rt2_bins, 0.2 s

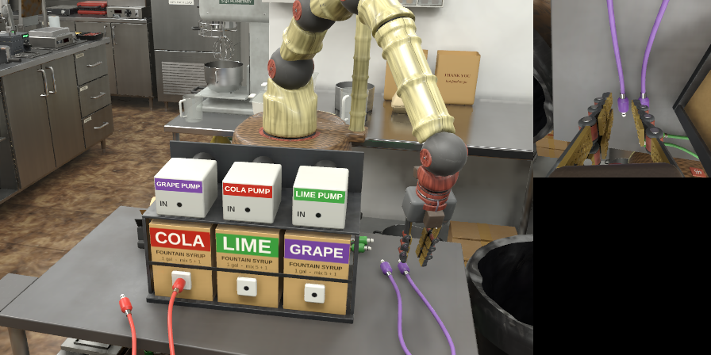R 472 400 76, -30 -12 -94, 38 -92 0, 28. Base. Camera 1604 412 697, -89 -27 -38, -29 96 0

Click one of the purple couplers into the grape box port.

0 116 123 111 128 128 128 201 128 128 128
